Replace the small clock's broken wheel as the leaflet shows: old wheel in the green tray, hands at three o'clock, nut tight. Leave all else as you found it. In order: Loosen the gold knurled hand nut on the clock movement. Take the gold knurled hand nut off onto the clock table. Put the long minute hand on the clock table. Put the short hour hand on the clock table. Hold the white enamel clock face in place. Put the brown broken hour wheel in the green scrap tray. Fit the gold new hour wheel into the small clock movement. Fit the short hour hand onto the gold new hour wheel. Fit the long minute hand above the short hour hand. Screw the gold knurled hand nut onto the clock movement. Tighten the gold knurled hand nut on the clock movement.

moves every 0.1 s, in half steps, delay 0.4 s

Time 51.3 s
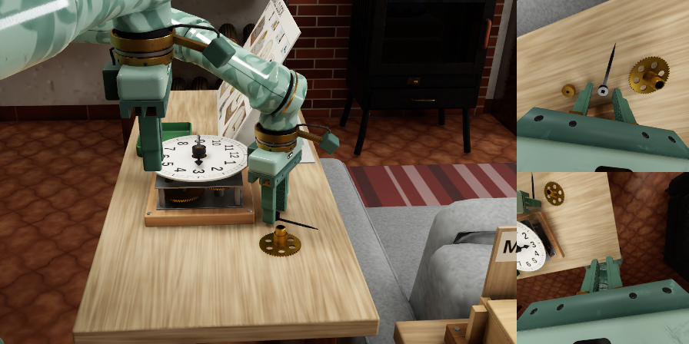C527 R471579409501600507505506400014e448525338 L509629464500600500457500410036e455561509

R489518590594516493500 L454416523501544503500
R489514585592516492500 L441426528501556503500
R489510576587514492500 L435444531499558502500
R488506563576512493500e468636512 L436462530499556502500
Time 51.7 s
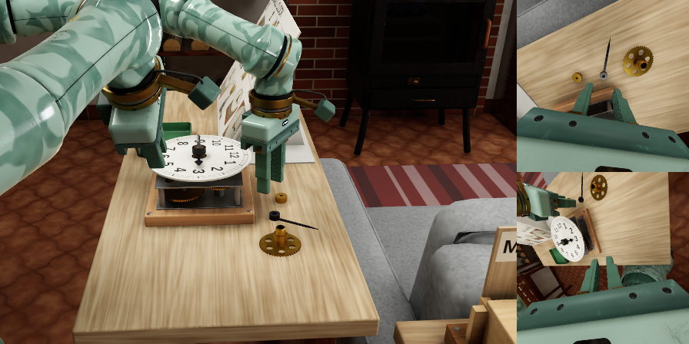C527 R470584426509582556499556417014e447543327 L506614465501600500448500414036e454553513

R489508552564510495500e460646530 L437474530501558503500
R492508540551508495500e451638539 L432482532501562503500
R497508530535506496500e454610538 L432492532501562503500
R500504515519504498500e471560524 L444504527501550503500
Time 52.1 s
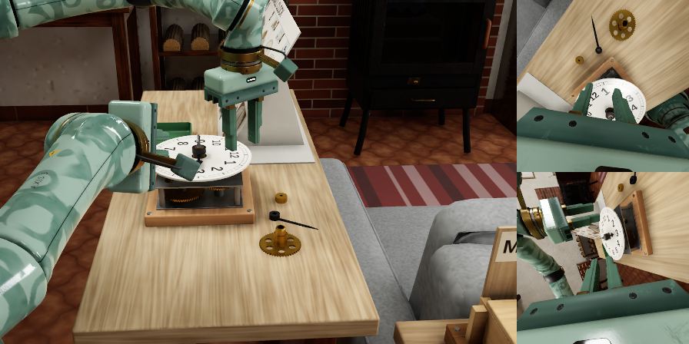C527 R469588443521532592497594467014e442571322 L493600471501600500419501441036e449545526

L461516517501534503500
L481530507501518503500
L495540502
L497542501
